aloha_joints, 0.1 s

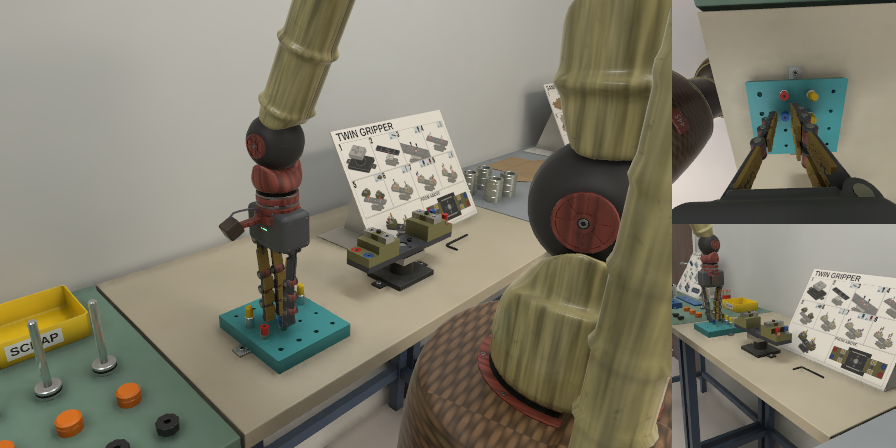R joints 1 3 42 108 -1 26 99, 458 -11 62, 1 -1 -100, 98 -17 1, 22. Torso joints 262. Camera -35 507 504, 55 -74 -38, -80 -60 1
[0.024, 0.060, 0.736, 1.888, -0.012, 0.448, 1.733, 0.17, 0.262]

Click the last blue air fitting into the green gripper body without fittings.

[0.025, 0.060, 0.737, 1.888, -0.010, 0.446, 1.730, 0.17, 0.262]
